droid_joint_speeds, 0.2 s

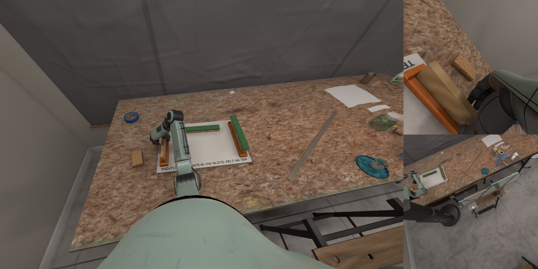R joints -5 31 83 35 -97 -85, 681 164 883, 27 -2 -96, -7 100 -4, 44, tips 20 24 149, 27 87 150, 5 87 150, -17 88 146. Torso joints 628. Base. Head -8 50. Camera 106 -11 1604, 63 -9 -77, -14 -99 0

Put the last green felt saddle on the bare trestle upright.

[0.00, 0.02, 0.04, 0.00, -0.05, 0.04, 0.62, 0.000, 0.000, 0.000, 0.000, 0.000, 0.000, 0.000, 0.000, 0.000, 0.000, 0.000, 0.000, 0.001, 0.000, 0.000, 0.00, 0.00, 0.00]
